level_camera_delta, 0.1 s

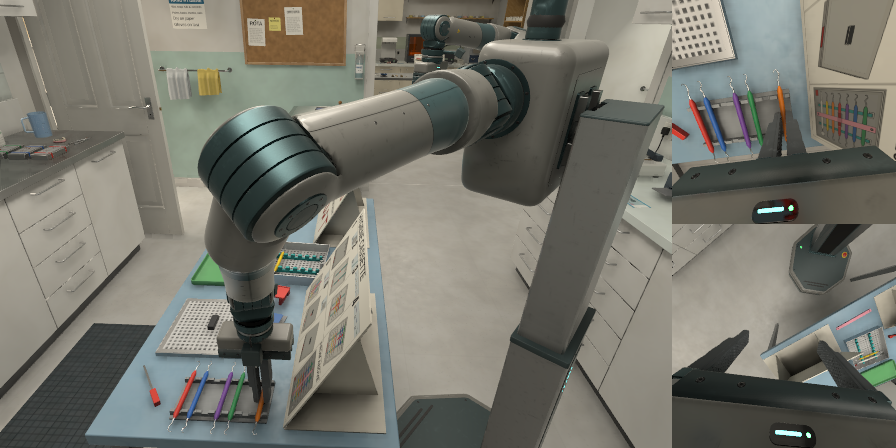R 296 277 1301, 0 100 0, -67 0 -74, 128. L -138 656 534, 0 100 0, 100 0 -4, 8. Base. Camera 682, 0 46 89, 100 -1 0

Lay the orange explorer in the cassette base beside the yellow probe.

R500500500500500500500 L500488500500500500492 B500500500
